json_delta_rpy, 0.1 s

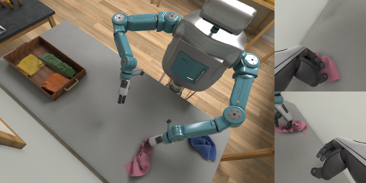R 537 -210 981, 11 4 -99, 92 36 12, 32, tips 15 23 124, 21 71 125, 4 71 125. L 601 82 814, 0 0 -100, -82 57 0, 16, tips 16 -33 123, 21 -62 124, 4 -65 124. Base. Camera 859 8 1792, -45 -19 -87, -58 80 12

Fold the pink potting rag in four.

{"right": {"grip": 0.34}, "left": {"grip": 0.10, "thumb": {"thumb_x": 0.4, "thumb_y": -4.7, "thumb_z": -1.4}, "index": {"index_x": -0.1, "index_y": 2.7, "index_z": -0.6}, "middle": {"middle_x": 0.0, "middle_y": 1.7, "middle_z": -0.7}}}
